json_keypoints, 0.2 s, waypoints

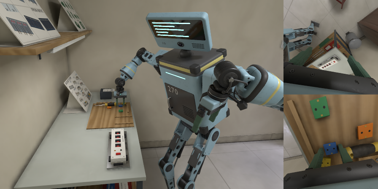R 211 -612 26, 0 0 -100, 91 -41 0, 45. L 341 401 363, 5 -25 -97, 98 18 0, 110. Base. Camera 881 819 715, -49 -79 -35, -85 52 2
{"right": {"points": [210.8, -612.4, 146.2, 181.3, -598.3, 26.2, 240.9, -625.3, 26.2]}, "left": {"points": [335.1, 430.7, 478.8, 404.4, 413.1, 362.5, 276.7, 389.1, 362.7]}, "base": [0.0, 0.0, 0.000]}

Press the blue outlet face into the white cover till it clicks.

{"right": {"points": [210.5, -612.1, 145.6, 181.1, -598.2, 25.5, 240.7, -625.2, 25.6]}, "left": {"points": [335.3, 430.7, 478.7, 404.7, 413.1, 362.5, 276.9, 389.1, 362.6]}, "base": [0.0, 0.1, 0.000]}
